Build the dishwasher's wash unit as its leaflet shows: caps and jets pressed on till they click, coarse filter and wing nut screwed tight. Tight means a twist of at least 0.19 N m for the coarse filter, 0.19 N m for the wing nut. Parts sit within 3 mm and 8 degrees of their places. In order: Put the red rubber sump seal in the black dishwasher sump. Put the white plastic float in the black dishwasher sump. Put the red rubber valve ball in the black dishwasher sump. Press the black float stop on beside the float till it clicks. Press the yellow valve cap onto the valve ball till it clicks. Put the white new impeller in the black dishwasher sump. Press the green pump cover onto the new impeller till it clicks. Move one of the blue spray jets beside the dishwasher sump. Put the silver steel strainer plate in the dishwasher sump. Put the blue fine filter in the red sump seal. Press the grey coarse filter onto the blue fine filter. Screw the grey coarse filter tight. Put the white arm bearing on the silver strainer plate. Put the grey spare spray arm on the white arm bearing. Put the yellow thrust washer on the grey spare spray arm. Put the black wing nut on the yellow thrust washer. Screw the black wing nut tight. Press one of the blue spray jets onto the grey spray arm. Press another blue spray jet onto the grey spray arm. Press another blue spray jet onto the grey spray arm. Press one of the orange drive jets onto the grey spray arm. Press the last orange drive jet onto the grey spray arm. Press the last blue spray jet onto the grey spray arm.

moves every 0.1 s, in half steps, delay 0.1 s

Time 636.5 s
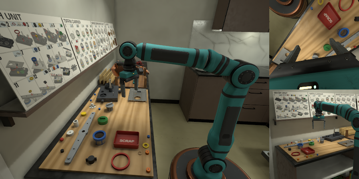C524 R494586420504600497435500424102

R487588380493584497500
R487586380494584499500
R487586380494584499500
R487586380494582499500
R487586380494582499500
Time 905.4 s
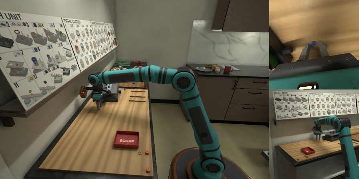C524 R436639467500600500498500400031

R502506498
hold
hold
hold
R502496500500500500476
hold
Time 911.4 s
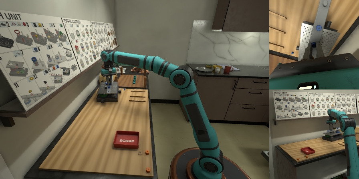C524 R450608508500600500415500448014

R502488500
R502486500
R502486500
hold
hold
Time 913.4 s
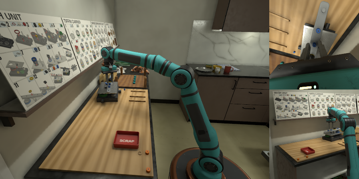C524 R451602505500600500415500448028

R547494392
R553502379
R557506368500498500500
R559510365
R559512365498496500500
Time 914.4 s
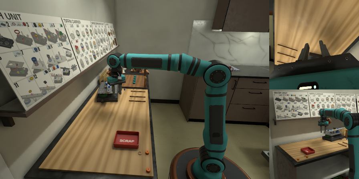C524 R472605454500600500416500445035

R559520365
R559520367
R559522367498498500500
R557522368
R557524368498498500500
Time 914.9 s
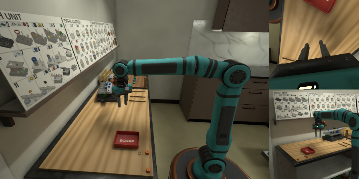C524 R484610427500600501417500444035

R557526368
R557528368498496500500
R557530368
R557530368
R557532368
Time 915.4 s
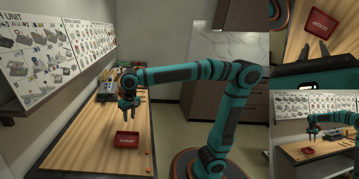C524 R495616400500600500418500442035

R557534368498498500500
R558536370
R556536370498496500500
R556536370
R556536372
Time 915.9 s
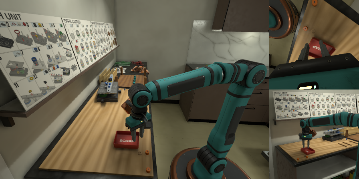C524 R506623374500600501419500441035

R554536374498498498500
R547536392500498498500
R539532412
R526524440
R516518465
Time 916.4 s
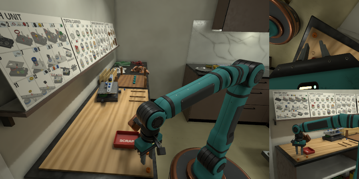C524 R515631351500600501420501440035

R507512484
R503508493
hold
R502500500
hold
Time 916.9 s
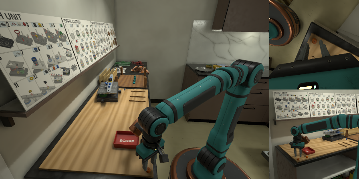C524 R516633348500600501420501440035

hold
hold
hold
R501498506
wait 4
R502506502
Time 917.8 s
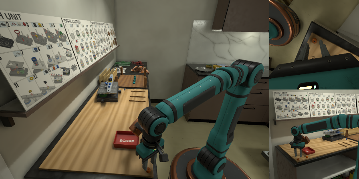C524 R516633348500600500420501440035

R500516500498498502500
R500524500
R500528500
R502526502500500500500
R502522502
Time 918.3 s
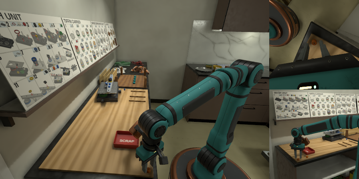C524 R516638348500600500421500439035

R502514502
R502508502
hold
hold
R502498502500500500474
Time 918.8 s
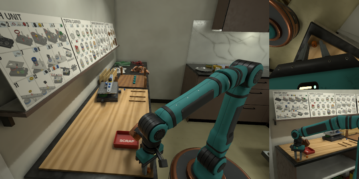C524 R516640348500600500420500439035

hold
hold
hold
R500496500
R500486500
R502472502
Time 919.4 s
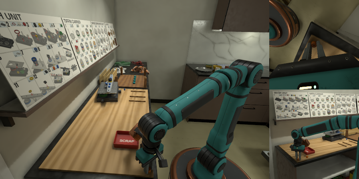C524 R516640348500600500420500439018

R502454502
R502440502
R502440502
R502446502
R502464502
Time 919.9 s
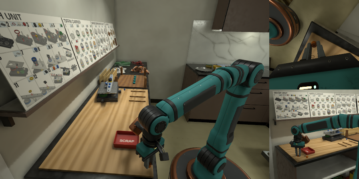C524 R516631348500600500420500439018

hold
hold
hold
hold
R493494518
R482488538
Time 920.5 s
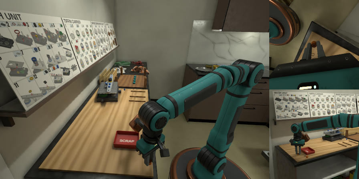C524 R516628348500600500420500439018

R467482567
R458476591
R449474611
R445472622
R441470624
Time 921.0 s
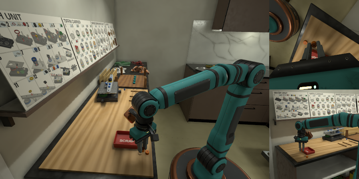C524 R508624364500600499421500439018

R440470627
R440470627
R440470627
R440470629
R440468629
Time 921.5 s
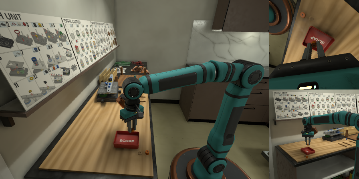C524 R496619389500600499421500439018

R440470629
R440470627
R440470627
R440470627
R440470627
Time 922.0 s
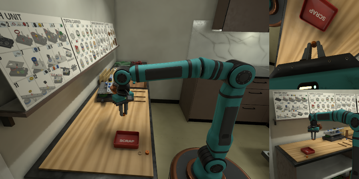C524 R484613415500600499420500439018

R440470627
R440470627
R440470627
R440470627
R439470625
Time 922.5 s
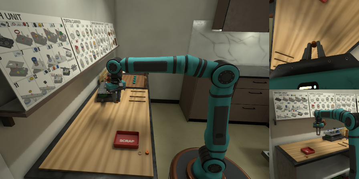C524 R472607441500600499420500439018

R439470625
R439470625
R441470624
R442472620
R450478605
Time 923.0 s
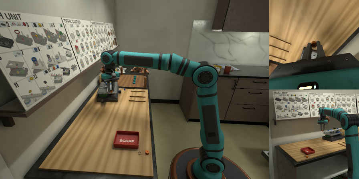C524 R459601466500600499420500439018

R460484584
R474492558
R486498533
R493502516
hold
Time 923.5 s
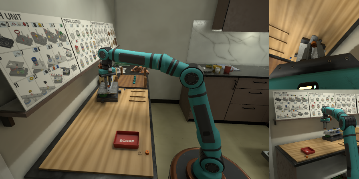C524 R452599481500600500421500439018

R500502502
hold
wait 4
R501496496
R501496494
hold
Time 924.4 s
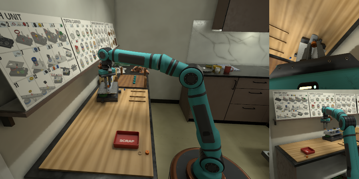C524 R452600481500600500420500439018

hold
hold
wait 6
R506512499500502500500
R508526501
R508530501
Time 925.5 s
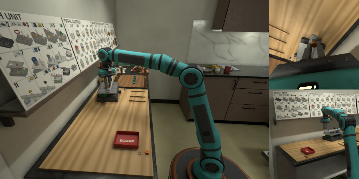C524 R452600481500600500420500439018

R506526499
R504520497
R502516498
R502514498
R502512500
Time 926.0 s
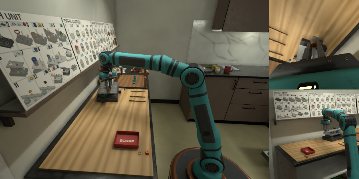C524 R453606481500600500420500440018

R504512499
R504512499
R502512498
R502512498
hold
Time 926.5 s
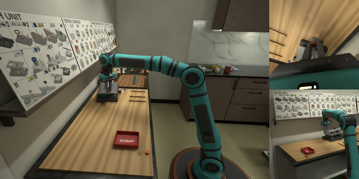C524 R453609481500600500420500440018

hold
R502504500
hold
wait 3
R502504500
hold
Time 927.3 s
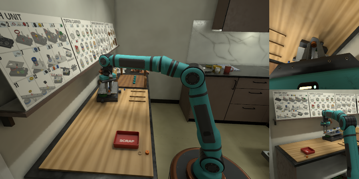C524 R453610481500600500420500440018

hold
R500496500
R500486500
R500478500
R502474500
R502472500
R504472499
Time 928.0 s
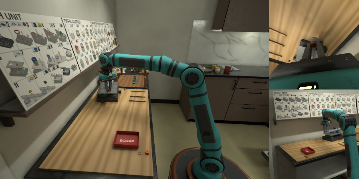C524 R453608481500600500420500440018

R504478497
hold
R502492498
hold
hold
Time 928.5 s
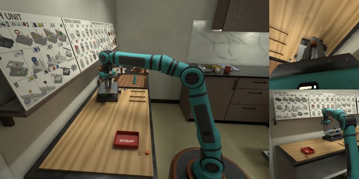C524 R453605481500600500420500440018

hold
R502494498
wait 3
R504504497
R504512497
R504514497
R502510498500500500514
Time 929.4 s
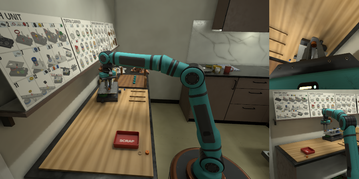C524 R453606481500600500420500440018

R502504498500500500511
hold
hold
R502496498
R502480498
R505466495500498500500
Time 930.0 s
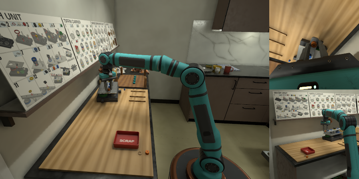C524 R453607481500600500420500440029

R515460481500490500500
R526466463498478500506
R540484440498464498500
R551502422498452498500
R561518401497440496500
